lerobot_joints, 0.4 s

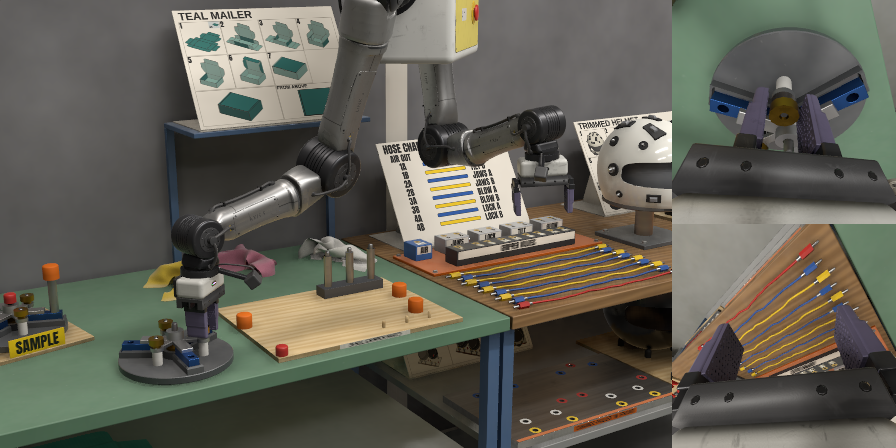R joints -3 -2 -139 106 3 -110 35, -253 0 222, -4 -4 -100, 96 26 -5, 94. L joints 16 -11 66 84 -19 -81 118, 313 464 71, 0 0 -100, 1 100 0, 32. Torso joints 604. Base. Camera -420 1914 672, 30 -92 -25, -95 -30 -2
{"right_j1.pos": -3.5, "right_j2.pos": -2.2, "right_j3.pos": -139.3, "right_j4.pos": 106.2, "right_j5.pos": 3.1, "right_j6.pos": -109.9, "right_j7.pos": 35.4, "right_grip.pos": 100, "left_j1.pos": 15.6, "left_j2.pos": -11.0, "left_j3.pos": 65.8, "left_j4.pos": 83.5, "left_j5.pos": -18.7, "left_j6.pos": -80.5, "left_j7.pos": 118.0, "left_grip.pos": 34, "t1.pos": 604.3, "forward.pos": 0.0, "left.pos": 0.0, "turn_left.pos": 0.0}

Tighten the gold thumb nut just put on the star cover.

{"right_j1.pos": -3.4, "right_j2.pos": -2.1, "right_j3.pos": -139.3, "right_j4.pos": 106.3, "right_j5.pos": 3.1, "right_j6.pos": -109.9, "right_j7.pos": 35.4, "right_grip.pos": 100, "left_j1.pos": 14.5, "left_j2.pos": -10.5, "left_j3.pos": 63.9, "left_j4.pos": 83.5, "left_j5.pos": -17.5, "left_j6.pos": -80.9, "left_j7.pos": 113.5, "left_grip.pos": 19, "t1.pos": 604.3, "forward.pos": -0.1, "left.pos": -0.1, "turn_left.pos": 0.0}
